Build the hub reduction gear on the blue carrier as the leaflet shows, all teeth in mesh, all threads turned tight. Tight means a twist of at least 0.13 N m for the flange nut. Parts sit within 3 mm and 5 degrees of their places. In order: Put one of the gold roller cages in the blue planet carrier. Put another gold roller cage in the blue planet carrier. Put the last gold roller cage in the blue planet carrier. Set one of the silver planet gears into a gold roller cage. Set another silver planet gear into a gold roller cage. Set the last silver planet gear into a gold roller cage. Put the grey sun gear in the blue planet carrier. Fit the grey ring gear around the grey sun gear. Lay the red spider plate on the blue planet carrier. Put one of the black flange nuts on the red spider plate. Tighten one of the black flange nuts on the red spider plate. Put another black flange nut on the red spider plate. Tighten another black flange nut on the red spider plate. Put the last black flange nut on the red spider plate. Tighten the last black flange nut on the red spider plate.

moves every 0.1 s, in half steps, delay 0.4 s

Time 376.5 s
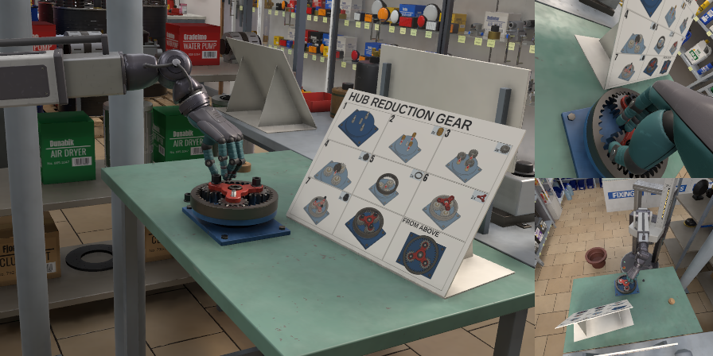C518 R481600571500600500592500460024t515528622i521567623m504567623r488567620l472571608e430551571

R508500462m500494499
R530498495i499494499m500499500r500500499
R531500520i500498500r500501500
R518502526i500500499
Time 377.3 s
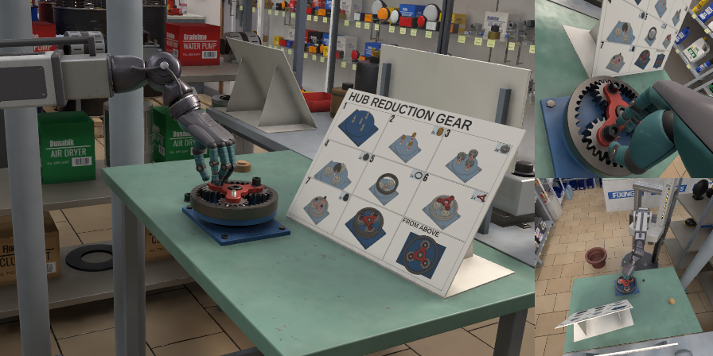C518 R478600561500600500592500460024t515528622i521566623m504567623r488567619l472571608e427551562

R520498540
R509498545
R489500534
R473500493
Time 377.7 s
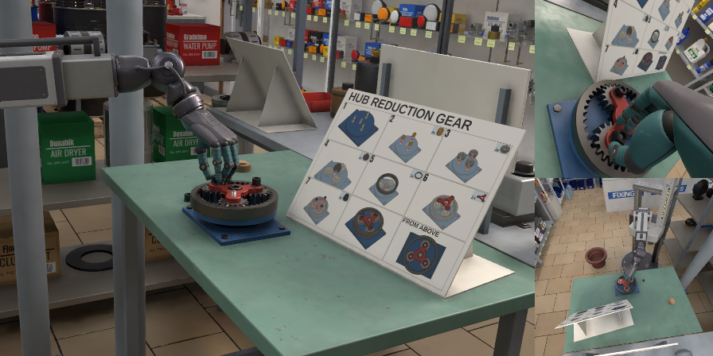C518 R479601563500600500592500460024t515528622i521567623m504567623r487568619l472571608e428551564

R465500452
R465500431r499495499
R471502429m499496499r500493499
R499500452m499492498r500498500
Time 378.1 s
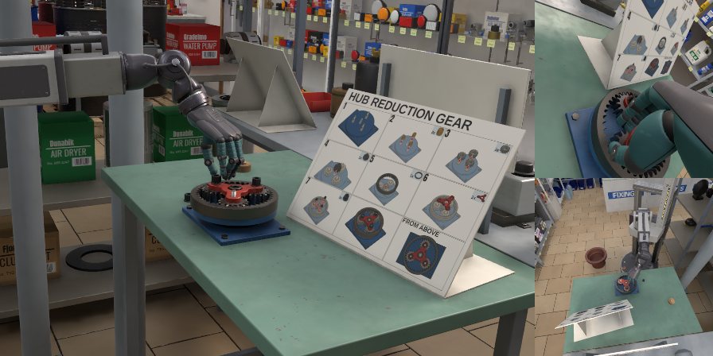C518 R480600572500600500592500460024t515528622i521567623m504567623r487568619l472571608e429551572

R528500490i499492499m500498499
R544500535i500498500r500501500
R539500568
R515500564
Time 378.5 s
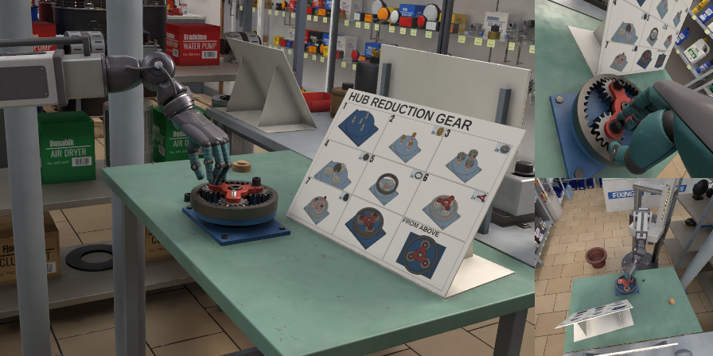C518 R474601560500600500592500461028t515528622i522574624m504569623r487567619l472571608e422551562

R491500540
R473500493
R465500452
R465502429
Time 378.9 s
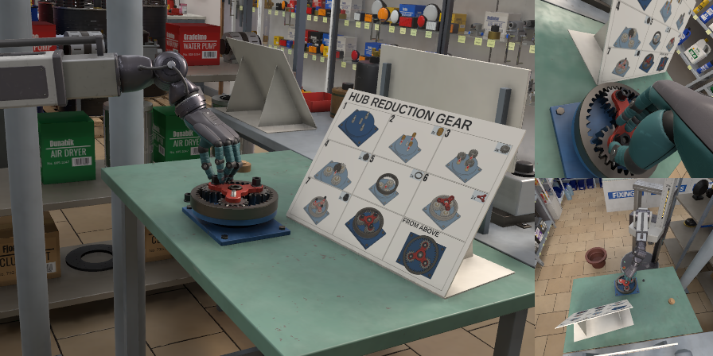C518 R480601564500600500592501460024t515528622i521567623m504567622r487567619l472571608e430551567

R471502429r500493499
R499500452m499493498r500498500
R528500490i499493499m500498500
R544500535i500498499r500501500
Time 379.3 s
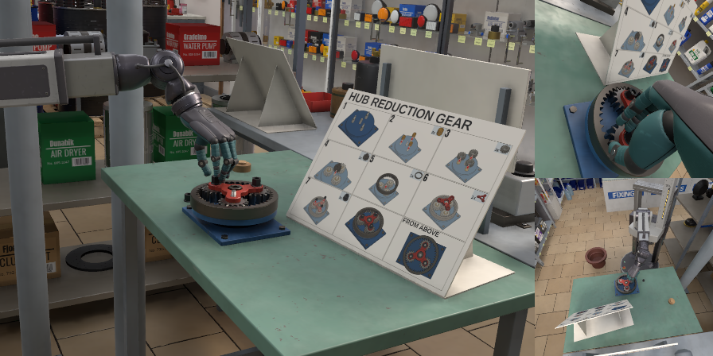C518 R477601568500600500592500461026t515528622i521567623m505571623r488573620l472571608e425551568

R539500568m500501501
R515500566i500501500
R492500542
R474500495
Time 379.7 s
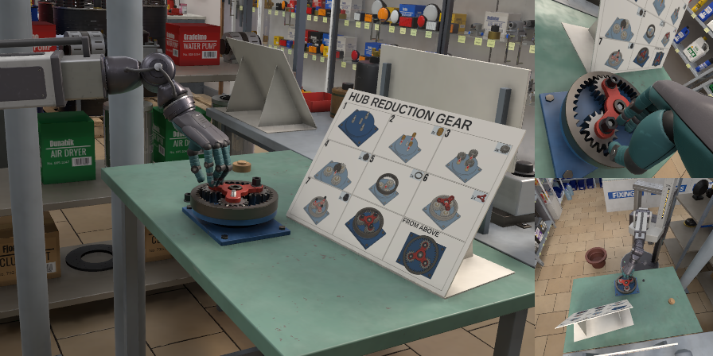C518 R476601559500600501592500460024t515528622i521567623m504566622r488567619l472571608e425552561

R465500452
R465500429
R471500429r500494499
R499500452m500492498r500498500
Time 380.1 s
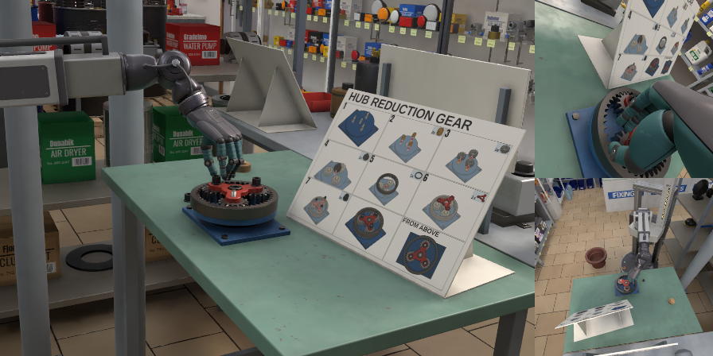C518 R480601572500600500592500460024t515528622i521567623m504567623r488567619l472571608e429551572

R525500486i499493499m500498499r500499500
R531500512i500498500r500501500
R518500524
R505500517
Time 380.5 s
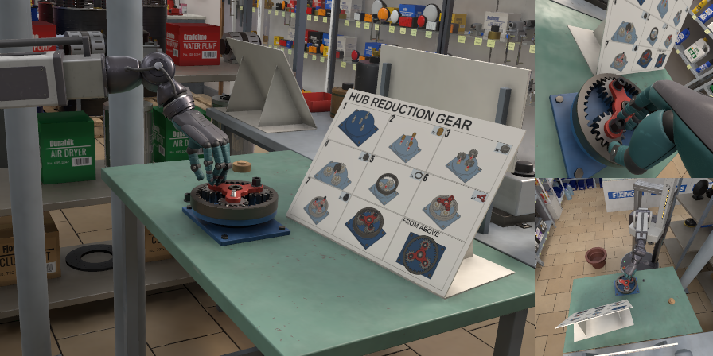C518 R474601560500600500592500461028t515528622i522573623m504569624r488568619l472571608e422552561

R499500504
hold
hold
hold
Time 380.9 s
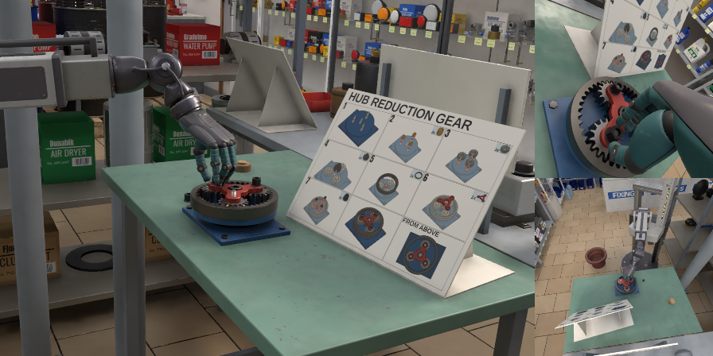C518 R478601561500600500592500460024t515528622i521567623m504567623r488567619l472571608e427551563

Rt500503500i500496500m500497500r500497500l501501500
R500500500t500504500i500495499m500496500r500495500l501499500
Rt500504500i500495499m500496500
Rt500504500i500496499m500496500r500495500
R501502498500502500500t500504500i500502500m500496500r500495500
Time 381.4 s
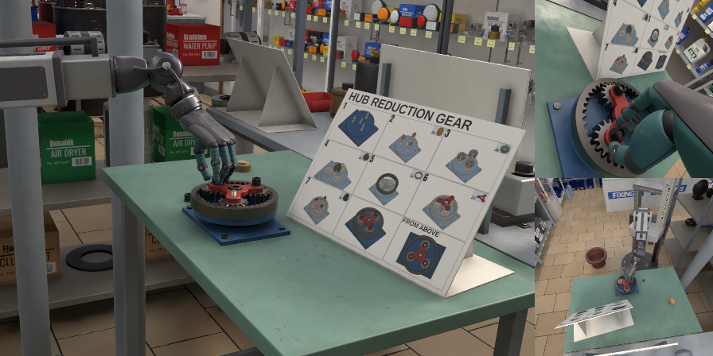C518 R478601562500600500592500460024t515528622i521567623m504567623r488568619l472571608e427552564

Rt500504500i500504501m500496500r500495500
R501500498t500499500m500495500r500495500l500505500
R501500498500502500500t501512496i500496499m500497499r500499500
Rt503525489i499487497m501494497l500503500
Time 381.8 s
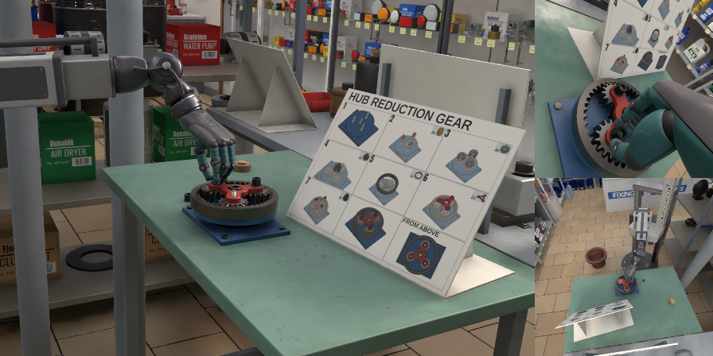C518 R478601563500600500592500460014t515532622i521562622m504561623r488562619l473570608e427552564

R501500498t503526488i499487496m501494496
Rm501492496
Rt503525487i500488496m500490495l500499500
Rt503529484i500485495m500489495
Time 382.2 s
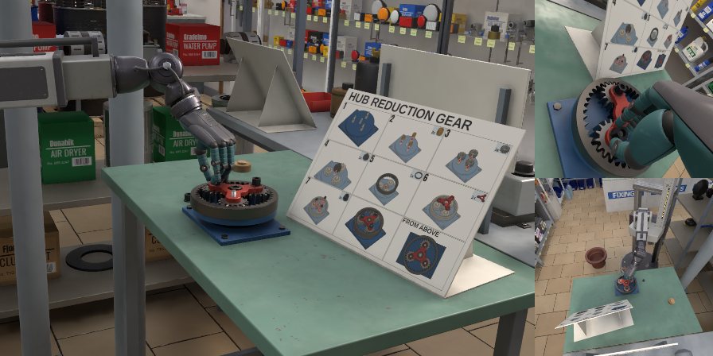C518 R478601563500600500591500459012t515534622i521562623m504560623r488557619l473574608e427552564

R503498495500506500500l500499500
R503498495500512500500t502529484m501488495r500499500l500498500
R503498495500518500500l500497500
R503498495500524500500
R503498495500526500500
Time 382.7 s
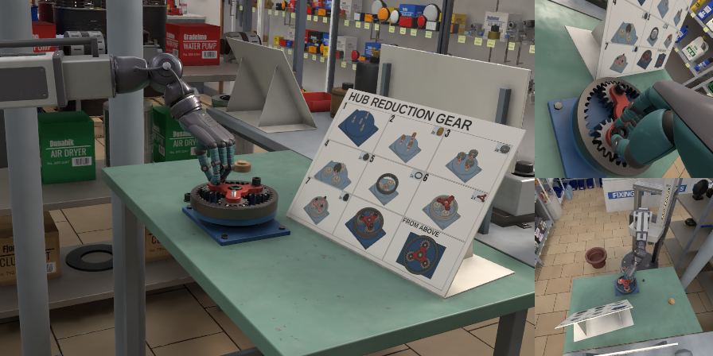C518 R478601563500600500591500458008t516537621i522560622m503560623r488558619l472573608e427552565

R503498495500526500500m502487494l500497500
R503498495500526500500
R503498495500526500500
R502498493500526500500m501485493l500498500
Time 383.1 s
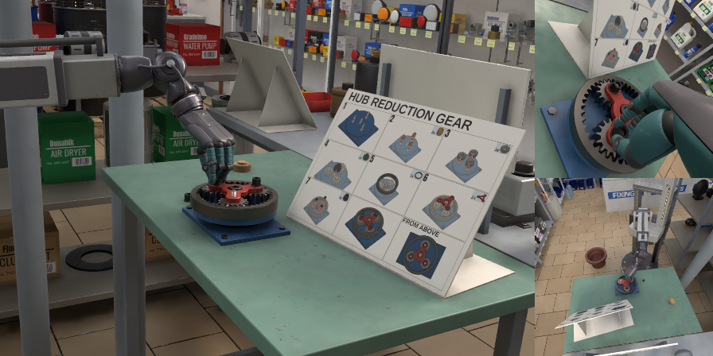C518 R478601563500600500584500445008t515537621i522560622m503561623r488557619l472570608e428552567

R502498493500526500500
R502498493500526500500
R502498493500526500500t507529485l500498500
R502498493500524500500
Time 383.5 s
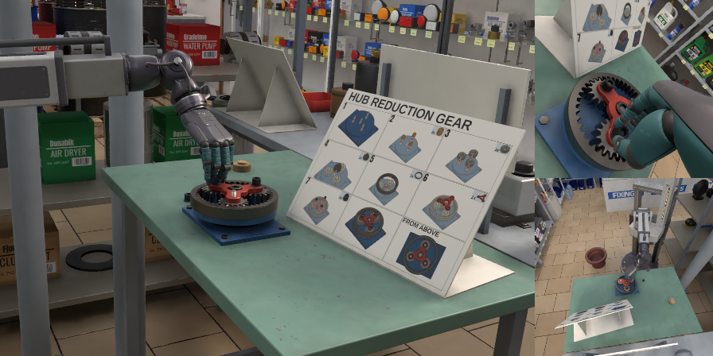C518 R478601563500600500572500430008t513537621i523559622m504562623r488557619l472568608e431552571

R502498493500524500500
R502498493501520502500t510529484i497489496l500498500
R500498492501514502500
R500498492500510500500
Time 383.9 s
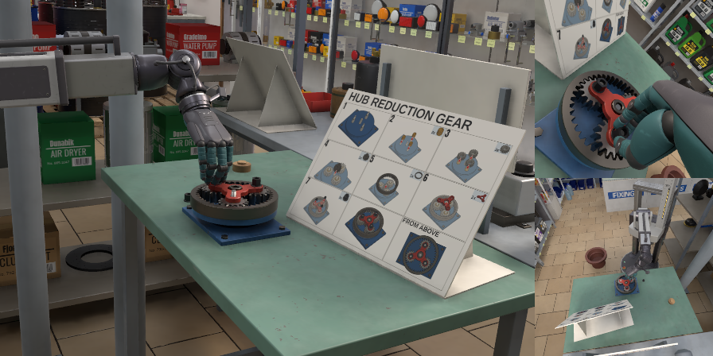C518 R478601563500600500557500418007t512537621i523558621m504561623r488557619l472566608e435552575

R500498492500508500500
R500498492500510500500t511529484m501484492l500499500
R500498492500510500500
R500498492500510500500
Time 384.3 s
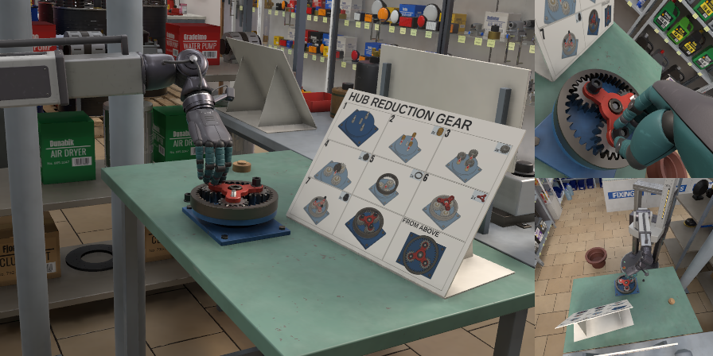C518 R478601563500600501547501412007t511537621i522558621m504561623r488557619l472564608e438552577

R500498492500510500500t512529484l501499500
R500498492500510500500
R500498492500510500500
R500498492500510500500t513530483l500498500
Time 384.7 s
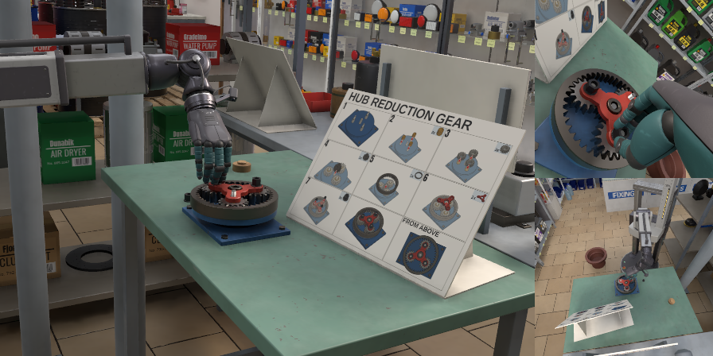C518 R478601563500600501542501409007t511537621i522558621m505561623r488557619l472563608e439552578

R498498492498510501500
R498498492498510501500
R500498492500510500500t513530483l500498500
R499500498500500500500
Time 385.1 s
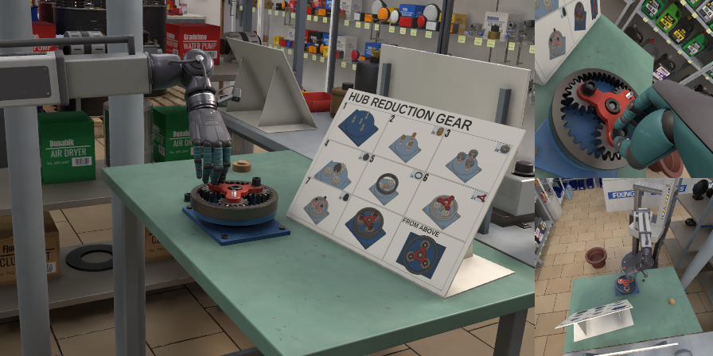C518 R478601563500600501536501407007t512537621i522558621m505561623r488557619l473562608e441552579

hold
hold
hold
Rt511529484m500482491
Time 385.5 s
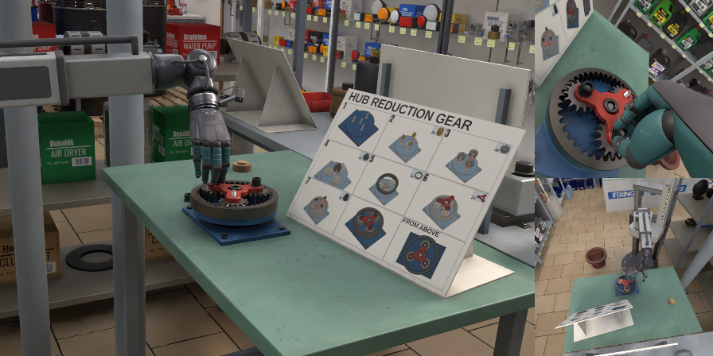C518 R478601563500600500531500405007t513537621i522558621m505561623r488557619l473560608e443552580

Rt510528485m500486493
R501498496t505514494i499495498m500492496
R499494496t499500500i501500500m501500500
R499484496t500499500i500501500m501501500r500501500l500501500
R499472496
R492466509500494500500t500500499i499500500m501501500r500502500l500502500
R481466527500482500500t500498500i500503500m500502500r500504500l500503500
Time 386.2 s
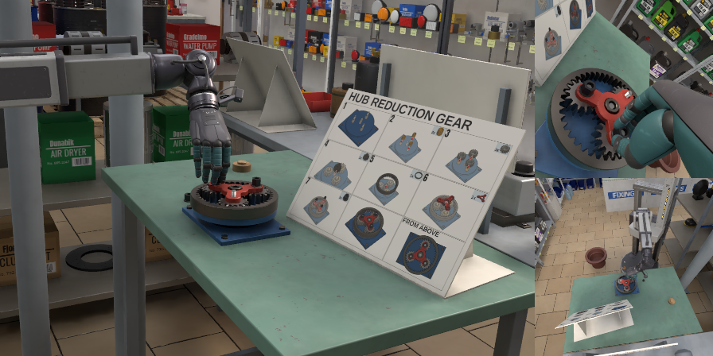C518 R478601563500600500533500405008t515537621i522559621m504562623r488557619l473559608e442552580

R470476540500472500500t500492501i500509501m500505500r500510500l499512500
R462490549500468500500t500489501i499513501m499507500r500511500l499513500
R461496553502466501500r500509500l500510500
R463500552502466501500r500505500
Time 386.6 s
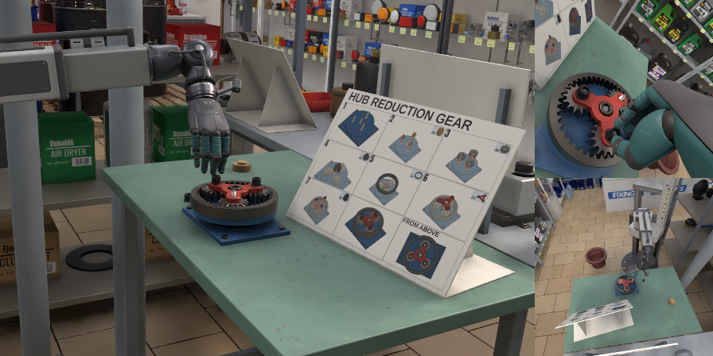C518 R477595565500600500536500407011t515536621i522560622m505564623r488558619l473560608e441548580

R466512548500466500500i500501500
R471526542500464500500i500499500
R476542532502464501500i500498500
R483556522502466501500i500498500
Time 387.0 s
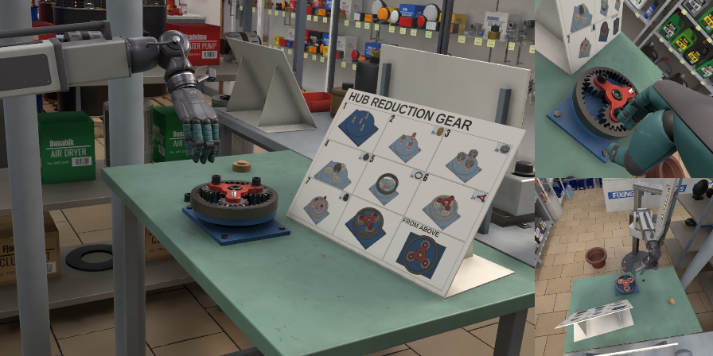C518 R470593574500600500555500416030t515526622i522572623m504570623r488569619l472572608e429545585

R491560511502470499500
R495560506502472499500
R500550500500480500500
R502538499500488500500
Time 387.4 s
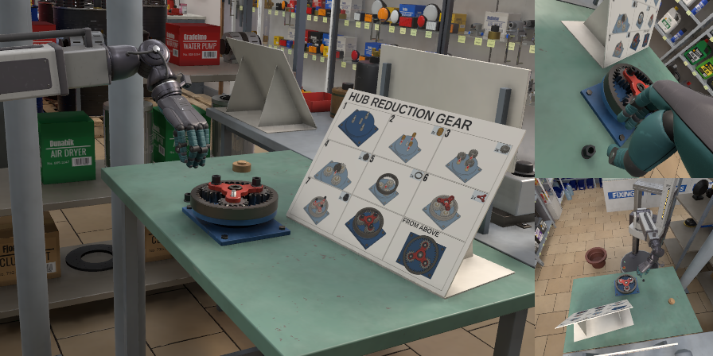C518 R463600585500600500577500437032t515524622i521572623m504571623r487572619l472573608e417550588

R501524498502494499500
R501510498
hold
hold
